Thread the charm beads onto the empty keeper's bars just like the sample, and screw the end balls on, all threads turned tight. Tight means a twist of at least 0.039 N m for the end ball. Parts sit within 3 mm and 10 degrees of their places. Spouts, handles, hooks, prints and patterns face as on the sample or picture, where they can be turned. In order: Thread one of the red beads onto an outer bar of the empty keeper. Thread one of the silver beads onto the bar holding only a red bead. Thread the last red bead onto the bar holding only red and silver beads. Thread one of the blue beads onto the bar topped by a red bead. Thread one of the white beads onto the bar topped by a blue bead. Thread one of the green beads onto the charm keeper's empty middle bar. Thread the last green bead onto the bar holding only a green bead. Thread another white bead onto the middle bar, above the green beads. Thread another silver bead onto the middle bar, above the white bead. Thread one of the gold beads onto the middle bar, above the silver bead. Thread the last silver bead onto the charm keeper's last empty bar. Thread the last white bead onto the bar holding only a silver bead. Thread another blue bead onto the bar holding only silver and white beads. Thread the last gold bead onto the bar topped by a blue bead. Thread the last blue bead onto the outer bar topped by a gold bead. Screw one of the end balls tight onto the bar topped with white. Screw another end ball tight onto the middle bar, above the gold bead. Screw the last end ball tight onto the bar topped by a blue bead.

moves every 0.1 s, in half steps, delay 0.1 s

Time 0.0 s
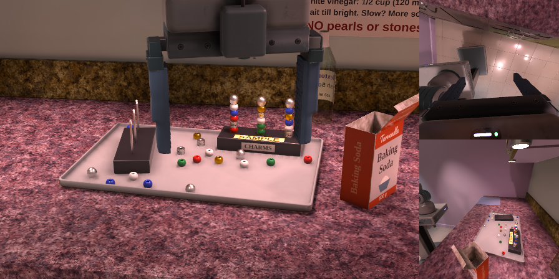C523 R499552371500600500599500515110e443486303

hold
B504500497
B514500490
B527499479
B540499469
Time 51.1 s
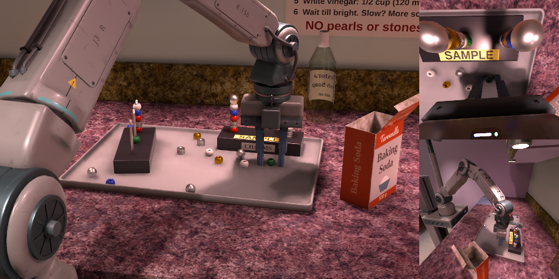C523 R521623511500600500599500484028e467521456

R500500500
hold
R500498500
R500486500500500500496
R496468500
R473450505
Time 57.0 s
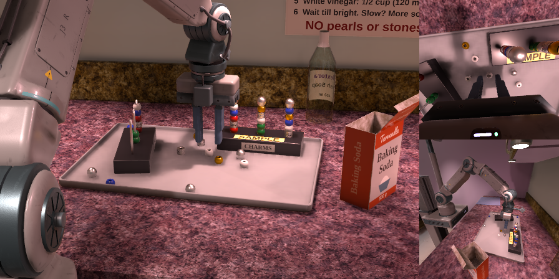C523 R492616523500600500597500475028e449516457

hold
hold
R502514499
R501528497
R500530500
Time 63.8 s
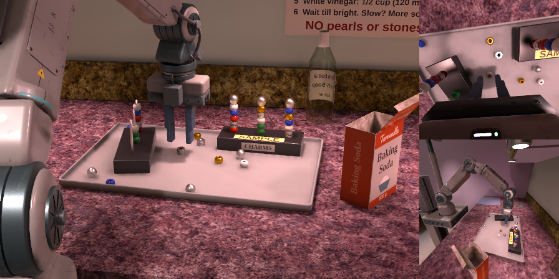C523 R478617525500600500596500474028e443515457

R500524500
R498516501
R502508499
R502504499
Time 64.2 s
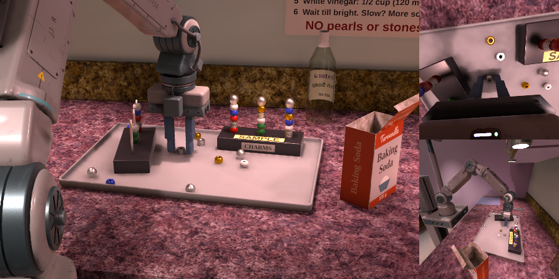C523 R478622525500600500596500474028e442518459

hold
R500500500500500500483
hold
hold
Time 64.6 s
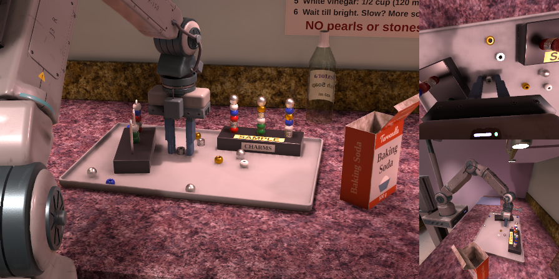C523 R478623525500600500596500474022e443518459

hold
R500498500
R500486500500500500496
R497468499
R485442498
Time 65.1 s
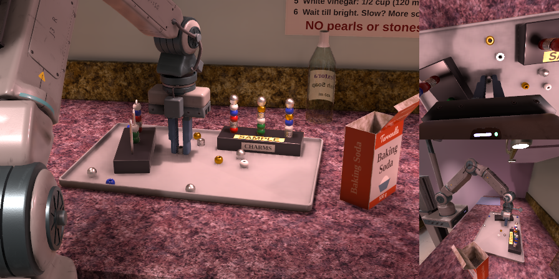C523 R478622525500600500596500474014e442517458

R471420499
R451412497
R439416495
R431426495
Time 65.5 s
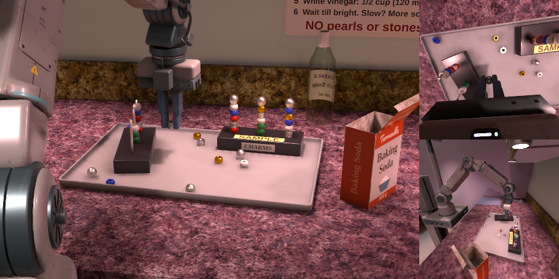C523 R472606525500600500596500474014e439510452

R431438495
R447462497
R466484497
R484496500
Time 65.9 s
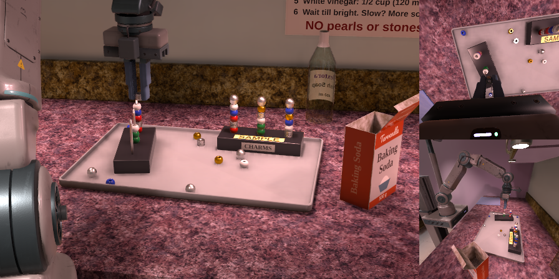C523 R458593524500600500596500474014e433504445

hold
hold
hold
R502512499
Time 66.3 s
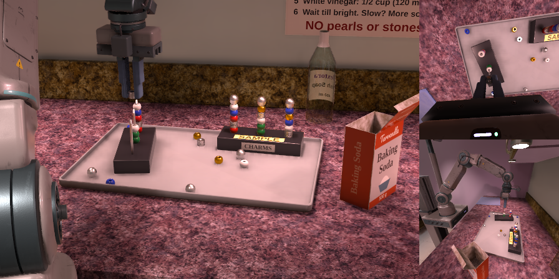C523 R456593524500600500596500474014e432504444

R501524497
R500526500
R500522500
R500520500
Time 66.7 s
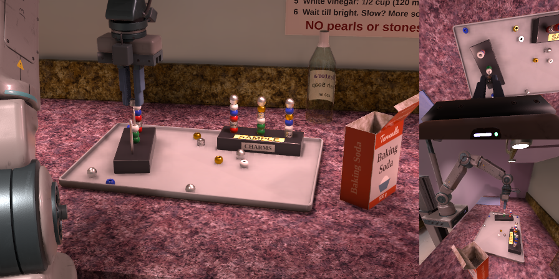C523 R456597524500600500596500474014e432505445

R500518500
R500522500
R500526500
R500528500
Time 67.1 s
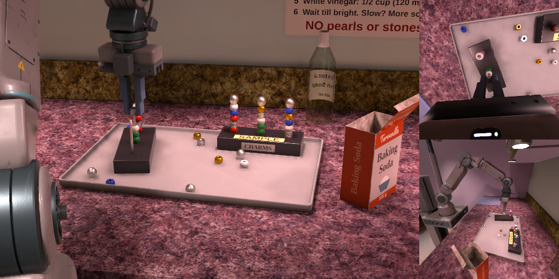C523 R456602523500600500596500474014e432506447

R500526500
R500520500
R500510500500500500514
hold
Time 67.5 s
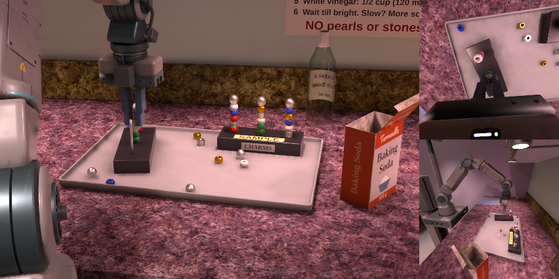C523 R456607524500600500596500474014e432508449

hold
R500500500
R500498500
R500486500
R502470499e494490490
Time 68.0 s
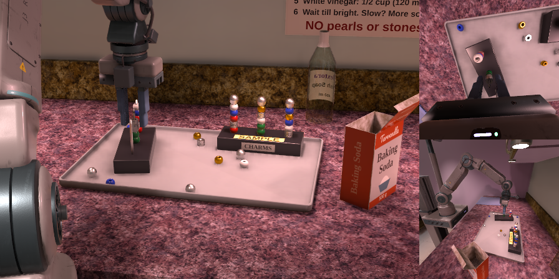C523 R456606523500600500596500474028e432508449

R510456497
R520450495
R553462487
R579484480
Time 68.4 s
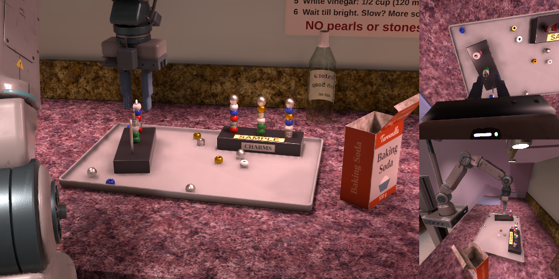C523 R459597523500600500596500474028e432505446

R596508477
R599524478500498500500
R596538477
R590548479
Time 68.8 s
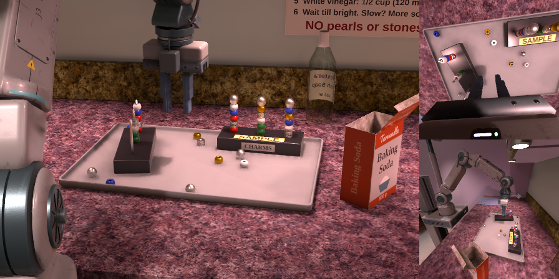C523 R480599518500600500597500474028e441505446

R578558481
R562564483
R539554491
R517538497e505518516
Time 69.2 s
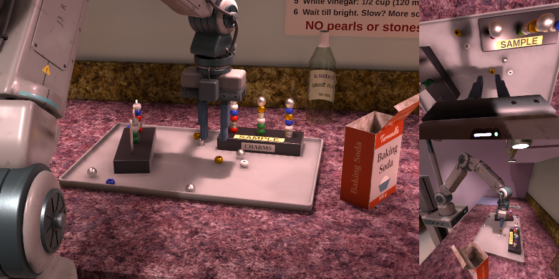C523 R496612514500600500597500474028e450510451

R503518498
hold
R500498500
hold
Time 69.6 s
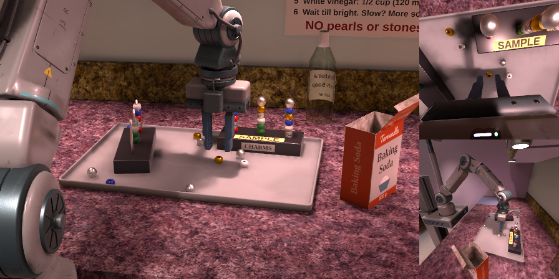C523 R497616514500600500597500474028e451512453

R500502500
R500514500
R500526500
R500530500
R500524500
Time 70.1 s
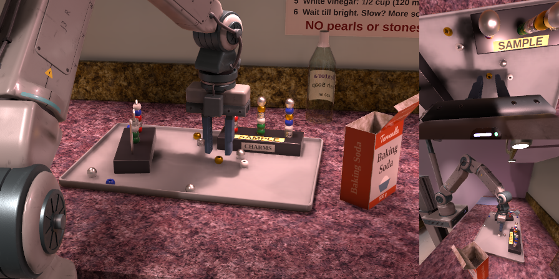C523 R497619514500600500597500474028e451513454

R500516500
R500508500
R500504500
hold
